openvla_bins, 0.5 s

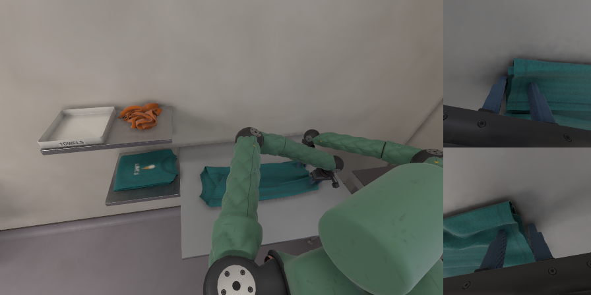R 510 114 1299, -8 85 52, 98 -3 18, 34. L 540 208 1196, -14 59 79, -98 2 -19, 35. Base. Camera 966, 2 -74 -67

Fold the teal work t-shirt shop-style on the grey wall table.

123 129 128 128 128 129 27 124 129 127 130 128 128 26 128 128 128
